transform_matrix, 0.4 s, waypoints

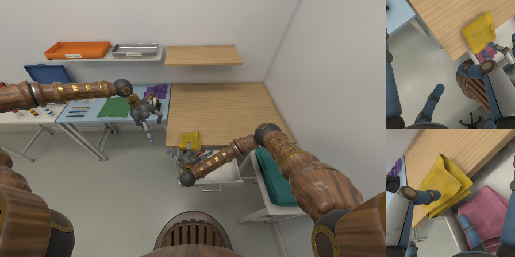R 579 23 800, 83 -1 -56, -56 0 -83, 66, tips 0 -43 179, 146 0 157, 0 43 179, -144 0 159. L 662 245 988, 4 -26 -97, 19 -95 26, 50, tips 0 35 179, 146 0 157, -1 -35 179, -146 0 157. Base. Head 0 52. Camera 112 2 1658, 61 0 -79, 0 -100 0
right matrix: -0.012 -0.561 0.828 0.579 -1.000 0.003 -0.013 0.023 0.004 -0.828 -0.561 0.800; gripper: 0.066; thumb: 0.000 -0.043 0.179; index: 0.146 0.000 0.157; middle: 0.000 0.043 0.179; ring: -0.144 0.000 0.159
left matrix: 0.980 0.193 0.044 0.662 0.198 -0.946 -0.255 0.245 -0.008 0.259 -0.966 0.988; gripper: 0.050; thumb: 0.000 0.035 0.179; index: 0.146 0.000 0.157; middle: -0.001 -0.035 0.179; ring: -0.146 0.000 0.157
base: 0.000 0.000 0.000
head: -0.001 0.909

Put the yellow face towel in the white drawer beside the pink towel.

right matrix: -0.004 -0.561 0.828 0.592 -1.000 0.005 -0.001 0.023 -0.004 -0.828 -0.561 0.795; gripper: 0.069; thumb: 0.000 -0.044 0.179; middle: 0.000 0.045 0.179; ring: -0.146 0.000 0.158
left index: 0.147 0.000 0.157; ring: -0.146 0.000 0.158
head: 0.000 0.909
